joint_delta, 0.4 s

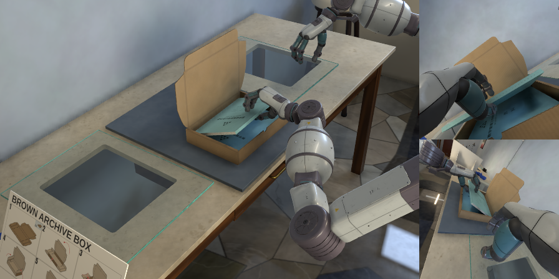R joints 90 50 -47 81 99 -70 -43, 840 -299 186, 8 14 -99, 46 87 16, 48, tips 21 24 153, 30 92 155, 5 92 154. L joints 72 34 -58 110 -21 -65 72, 846 63 130, 71 1 -70, -70 0 -71, 21, tips 23 -31 153, 32 -72 153, 7 -72 153. Torso joints 402. Base. Camera -13 1313 1102, 53 -61 -59, -78 -63 -4

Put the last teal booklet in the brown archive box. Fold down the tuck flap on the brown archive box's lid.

R500500500500500500500501t500500500i500500500m500499500 L503501498502531489489535t498516499i498480501m499481501 B500500500
